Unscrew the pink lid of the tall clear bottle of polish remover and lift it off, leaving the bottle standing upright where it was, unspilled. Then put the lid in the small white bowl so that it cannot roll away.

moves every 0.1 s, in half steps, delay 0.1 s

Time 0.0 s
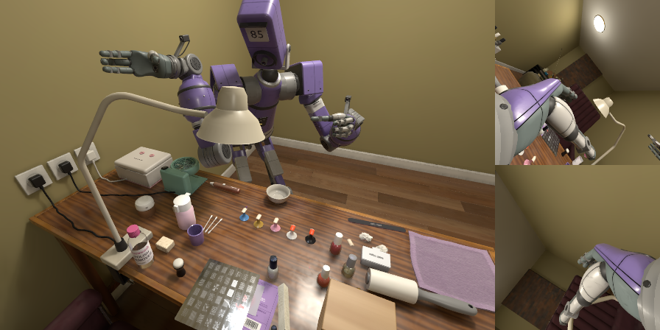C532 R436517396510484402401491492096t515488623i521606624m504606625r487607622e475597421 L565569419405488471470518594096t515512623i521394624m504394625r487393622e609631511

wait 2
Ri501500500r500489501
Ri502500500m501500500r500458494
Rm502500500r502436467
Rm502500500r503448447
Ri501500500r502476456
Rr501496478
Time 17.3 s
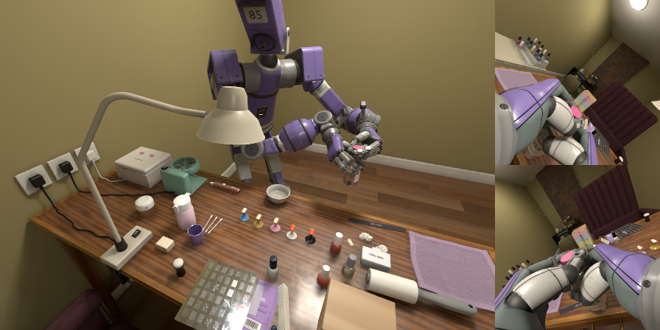C532 R595603406569546444437500423022t515527623i522560624m504567624r490544555e509611454 L588589407415521451450500587000t516464623i518447623m506453563r489456555e625606522

L510498504t500501499i499500499
L510496504501500497500t500501499i499500499
L526480511505506491500t500505500i499494500m500500502r500501503
L542462520511514478500t500513502i499484502m500503505r501503506
R497502499501498497500i498487495e490498491 L549448519518528458500t500514502i499483501m500503508r501503506
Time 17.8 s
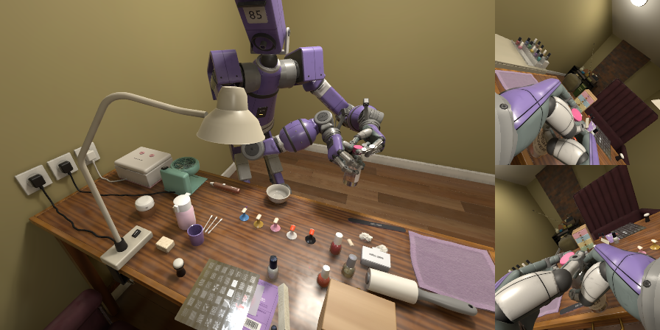C532 R595603406569546444437500423022t514526623i523559623m504567624r490544555e509611454 L592586409415528456454500589015t515474623i516435625m506453565r489458558e630600522

R497502499501494497500e484496481 L541442516524542437500t500510501i499487500m500503505r501502506
R500500500502484499500e471494471 L525448507524550426500t500503500i500495500m500500502r500500505
R500500500502474499500 L510458503519550424500t500498500i500501501m500500503r500500504
R500500500502462499500e443500471 L497466499510552423500i500504501m500500504
R499502503500454500500 L490474496504556423500
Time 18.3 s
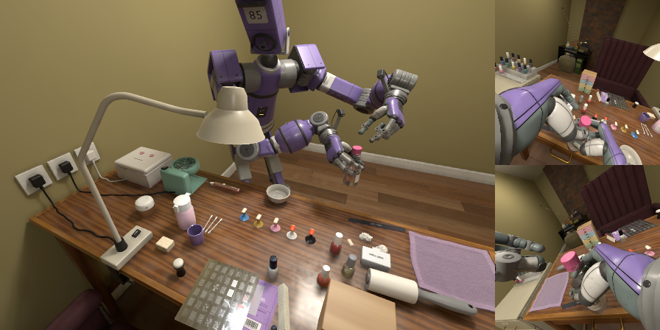C532 R595603406576546453447501415022t515526623i524560624m504567624r490544555e504610449 L598577413435576493489500599025t515481624i515425625m506456572r490460565e638581507

R498500501500448500500e424490461 L482482492495556429500
R499500503500444500500 L479488491489558435500
R498498501500442500500 L477494490487556447500
R499498503500442500500 L475500491486556458500
R498498501500448500500i497485494 L475506491486552471500
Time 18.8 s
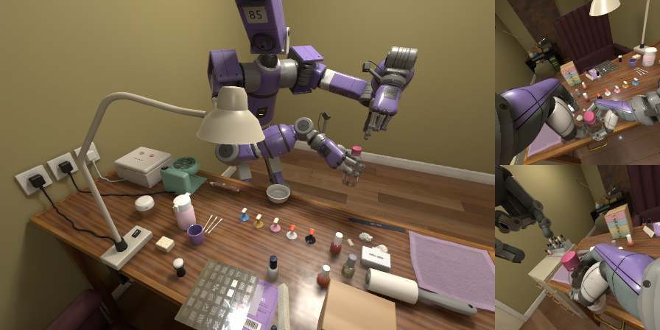C532 R595603408589546497496501400022t515526623i524560624m504567624r490544555e482606438 L595575411490599505543500590023t515479624i515427626m506456574r490460566e634568487

R498498501500454500500 L477512490489548483500
R498500501500466500500 L481518490492542490500
R497498499500478500500 L486520491496532495500
L491514495499518498500
hold
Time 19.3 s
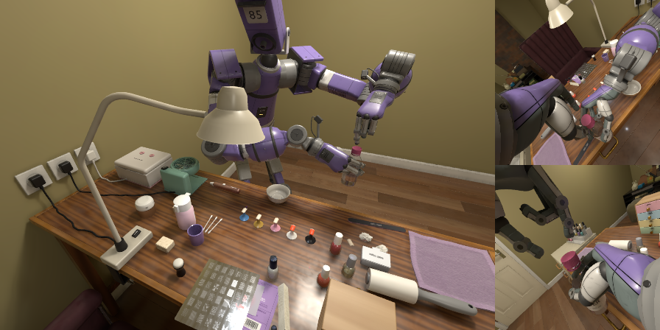C532 R595603409587546520522501402022t515526623i523560624m504567624r490544555e475600433 L591578408500600500569500572023t515479624i515427626m506456574r490460566e631568483

hold
hold
Lt500501500i500498500m500500501
Lt499508501i501490501m499499511
Lt499519501i504479501m498489532
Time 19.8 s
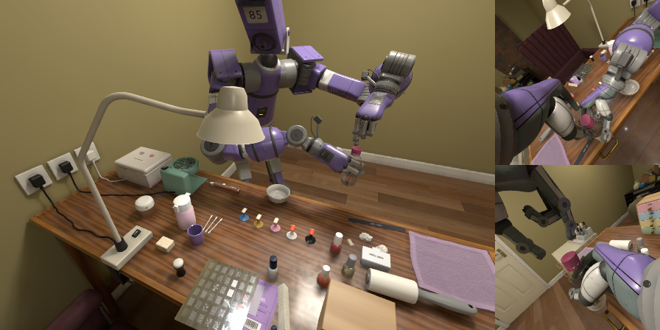C532 R595603409587546520522501402022t515526623i523560624m504567624r490544555e475599432 L591579408500600500570499571026t515481625i515424626m506456577r490460566e630569482

Lt500528500i506476500m498459547
Lt500525498i505480498m500446539
Rt500543479 Li505487497m502450518
Lt500507498m502471503
hold
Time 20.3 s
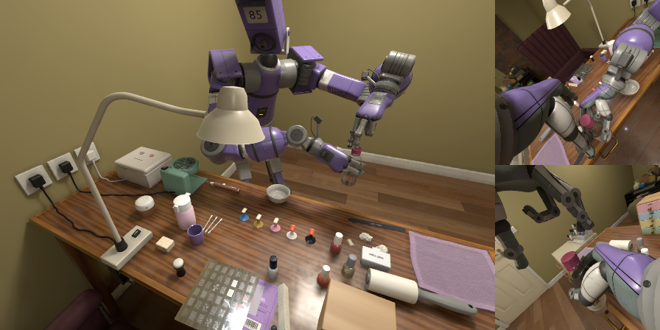C532 R595603409587546520522501402022t515526623i523560624m504567624r490544555e475599432 L591579408500600500570499571096t515511623i523396624m506398626r490460566e630569482

hold
hold
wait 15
Rt499543479m502478490
hold
hold
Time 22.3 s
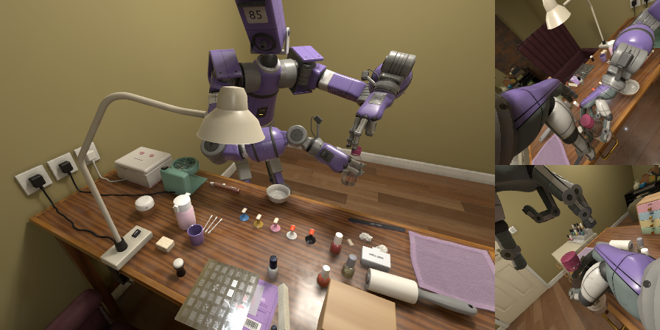C532 R595603409587546520522501402022t515526623i523560624m505567624r490544555e475599432 L591579408500600500570500571096t515512623i523395624m506394626r490460566e630569482

Rm497483492
hold
hold
hold
Rt500543479m498481491
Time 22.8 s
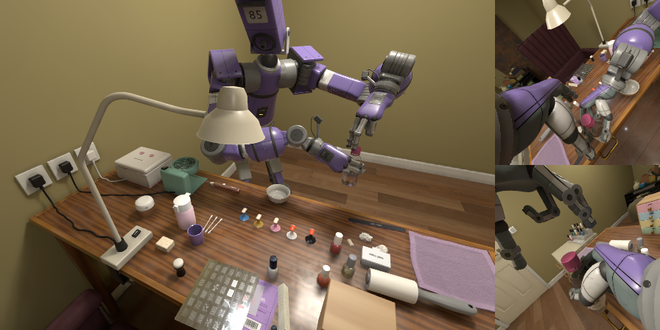C532 R595603409587546520522501402022t514526623i523560624m508567624r490544556e475599432 L591579408500600500570500571096t515512623i523395624m506394626r490460566e630569482

hold
hold
hold
hold
hold
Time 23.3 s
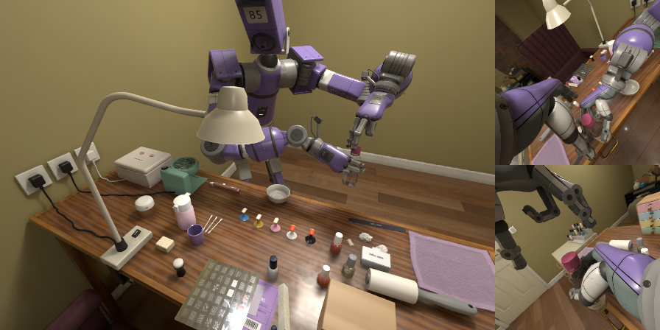C532 R595603409587546520522501402022t514526623i523560624m510566624r490544556e475599432 L591579408500600500570500571096t515512623i523395624m506394626r490460566e630569482

hold
Rt501543479
hold
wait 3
Rt502543479i498486494m496481491
hold
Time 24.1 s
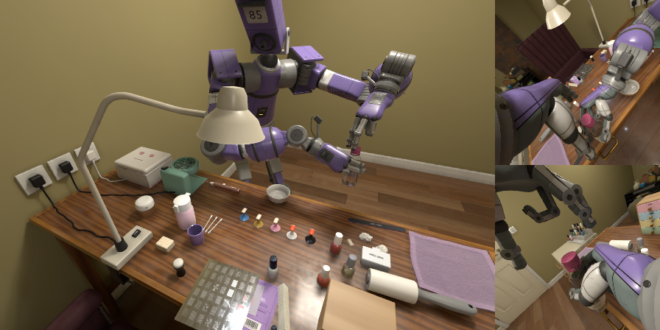C532 R595603409587546520522501402022t514526623i523560624m509566624r490544556e475599432 L591579408500600500570500571096t515512623i523395624m506394626r490460566e630569482

hold
hold
hold
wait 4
Rt503543479i498486495m497480490
hold
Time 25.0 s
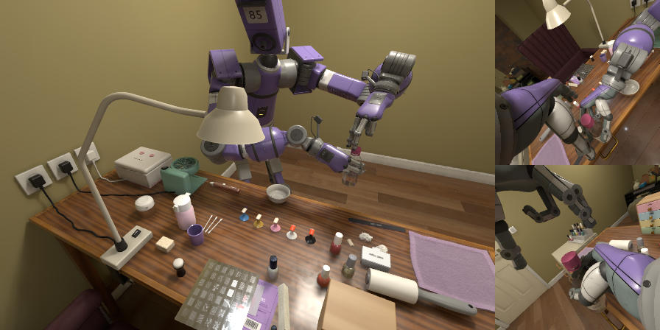C532 R595603409587546520522501402022t515527623i523560623m508567624r490544556e475599432 L591579408500600500570500571096t515512623i523395624m506394626r490460566e630569482

hold
hold
hold
hold
hold
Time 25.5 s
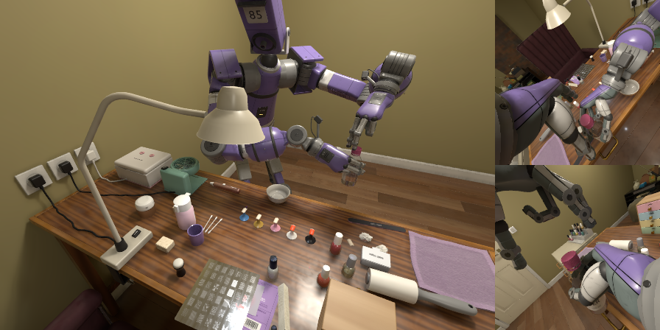C532 R595603409587546520522501402022t515527623i523560624m506567624r490544555e475599432 L591579408500600500570500571096t515512623i523395624m506394626r490460566e630569482

hold
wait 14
Rm499479489
hold
hold
hold
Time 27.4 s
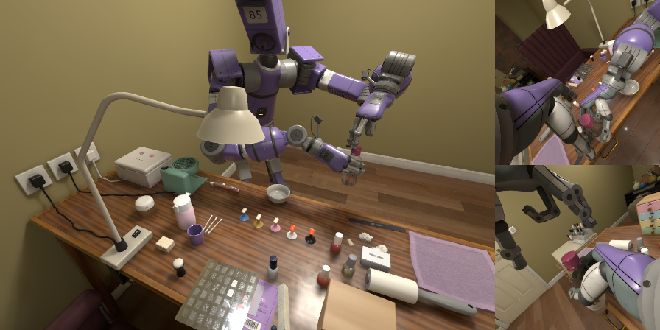C532 R595603409587546520522501402021t515527623i523560624m507567624r490544555e475599432 L591579408500600500570500571096t515512623i523395624m506394626r490460566e630569482

hold
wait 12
Rt503543479i498487496
hold
hold
hold
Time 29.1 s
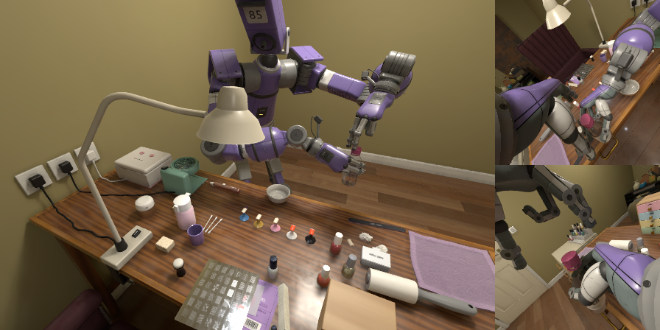C532 R595603409587546520522501402022t516527623i524561624m508567624r490544555e475599432 L591579408500600500570500571096t515512623i523395624m506394626r490460566e630569482

hold
hold
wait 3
R500500500498500501500 L500506500t500489502i500510502m500505500
R499500498496498501500 L497514499t500483502i500516502m500511500
R499500496491498504500 L497522497t500484501i500515501m500511500
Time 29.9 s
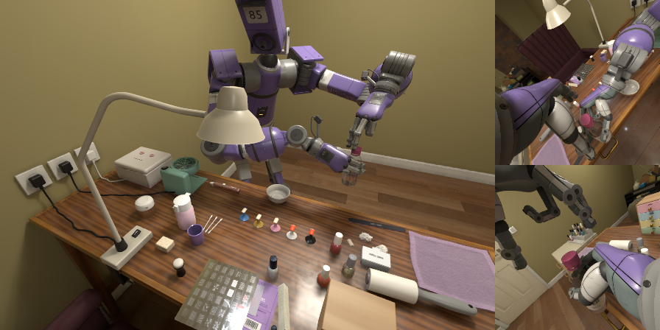C532 R595603409586546520522500402022t516527623i524561624m508567624r490544555e475599432 L591579408500600500570500571094t515507624i523400625m506397626r490460566e630569483

R498500494490500506500 L495524493t500488500i500510500m500511500
R499500496491500506500 L496528495t500490500i500509500m500512500
L499528498t500487500i500510500m500512500
L500522500t500487500i500510500m500512500
L500512500t500489500i500511500m500512500
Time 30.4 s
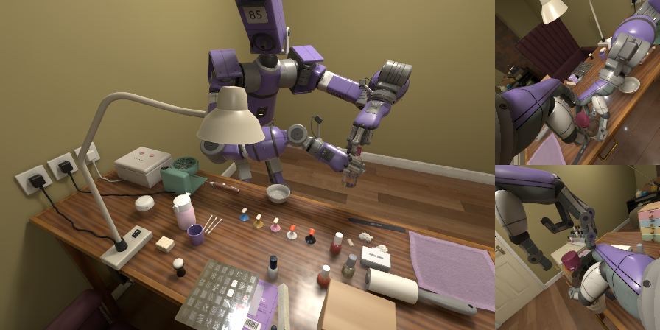C532 R594603408585550517523495403022t516527623i524561624m508567624r490544555e475598431 L590585407500600501570499571058t515488625i523417626m506414626r490460566e630572483

Lt500491500i500512500m500512500
Lt500491500i500513500m500513500
Lt500491500i500507500m500512500
L500500500t500496500i500506500m500506500
Lt500500499i500503499m500501499
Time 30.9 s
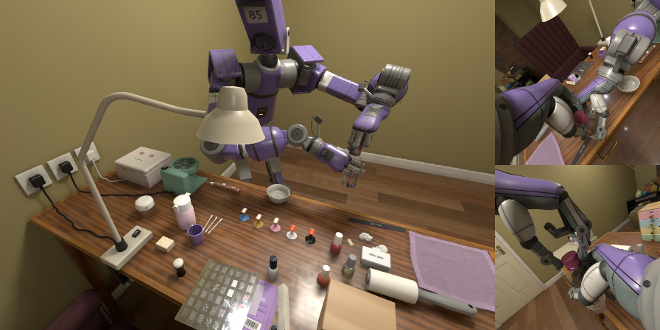C532 R594603408585550517523495403022t516527623i524561624m508567624r490544555e475598431 L590587407500600500570499571025t515473625i523434626m506433626r490460566e630573484

Lt501489496i499508497m500504497r500500499
Lt502478493i498512496m500509496r500500497
R500500500500502500500 L500500500500498500500t502483495i499509497m500506497
R500502500500510500500 L500498500500478500500t502477492i499512496m500508497r500500497
R501502502498518501500 L500500500500452500500t502476492i498513496m500509497r500500497
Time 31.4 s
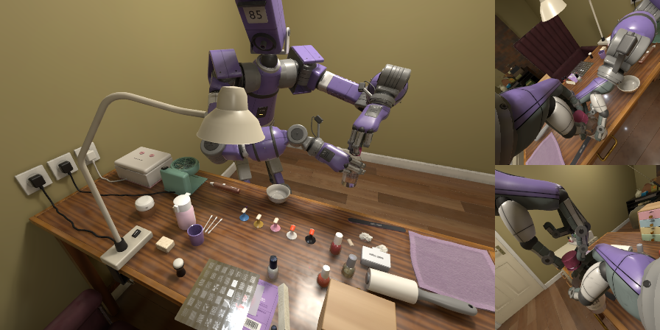C532 R594603408585550517522495403021t516527623i524561624m508567624r490544555e475598432 L590587407500600500570499572020t515471624i523436625m506436624r490460563e630573484

R501500502498526501500 L500498500500428500500t503476492i498514496m500510497
R502500499500534500500 L500498500500410500500m500511496r500500497
R501500497500538500500t503542479i497486495m497478488e542532529 L500500500500402500500t505475491r500499497
R502500499500538500500 L500500500500402500500t505476492
R501500497498538501500 L500500500500400500500t506479493i497511496m499509496r500499498
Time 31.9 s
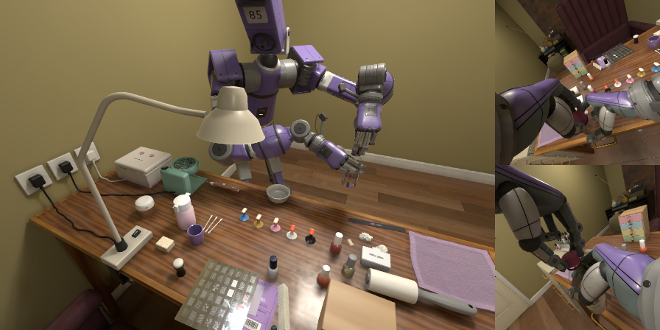C532 R594604407586550497499495400021t516527623i523561624m507567624r490544555e482605438 L590587407500600501514499599019t513471624i525438625m507436625r490459559e631574486

R501500497500538500500 L498498501500400500500t506482495i497510497m499508497r500499498e470478452
R501500497500538500500 L496500501500402500500t506485496i498509497m499507497e474452450
R501500497500538500500 L498500501501402497500t505486496r500499499e473430448
R501500497500538500500 L496502500502400499500t504487497e470398447
R501500497500538500500 L496502500502402499500t503488497e466374453
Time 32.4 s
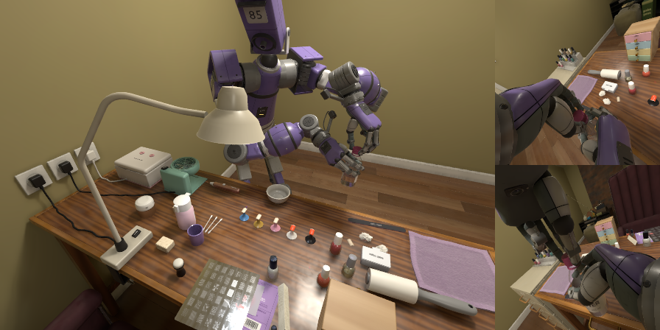C532 R594603406580550466464495407021t517527623i522561624m503566624r490543554e497610446 L590587407500600500427500568019t515470624i524436626m506436625r490458556e623561472

R503500497501538502500t501542479m503479489e559494519 L501500502502400499500t503487496e452364457
R501498497501538502500e557482507 L503498503502400499500t503485496e439384462
R500498496500538500500e553472498 L503498501500400500500t503484495e430410465
R499500498502536499500t499541479e551470497 L502500499500402500500t503482494i498510497m500506498e429436468
R500498500502532499500e546468497 L502500499499412498500t503481494e433456473
